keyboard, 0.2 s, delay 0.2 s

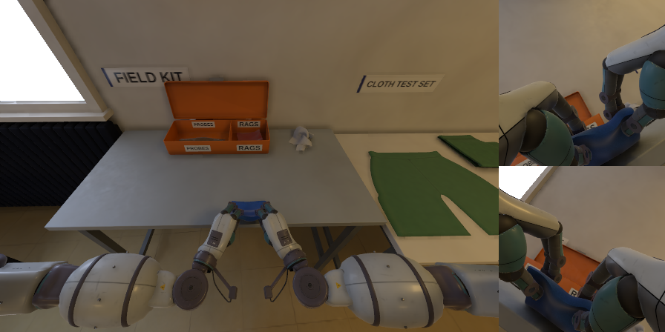R 41 576 322, -31 62 72, -18 -78 59, 0, tips 22 50 152, 30 70 154, 6 71 154. L -42 574 321, 29 61 74, -15 79 -59, 1, tips 22 -49 152, 30 -70 154, 6 -71 154. Base. Head 0 45. Camera 1447, 0 71 71, 100 0 0

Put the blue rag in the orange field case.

R> r24 w24 k5 x1 L> a1 r23 w24 k5 x1 thumb 1 -5 -2 index 1 3 -2 middle 0 2 -2
